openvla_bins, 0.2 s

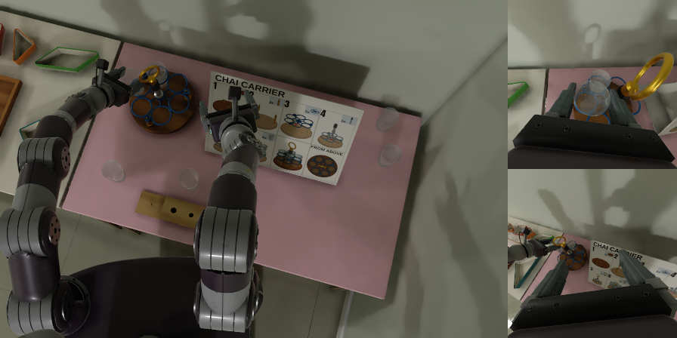R -65 -152 1158, -19 -56 81, 97 -25 6, 94. L -353 -264 1455, 39 -48 78, 87 48 -13, 58. Base. Camera 1510, 0 -25 -97

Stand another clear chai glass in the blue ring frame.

128 128 128 128 128 128 255 129 122 131 128 128 128 143 128 128 128
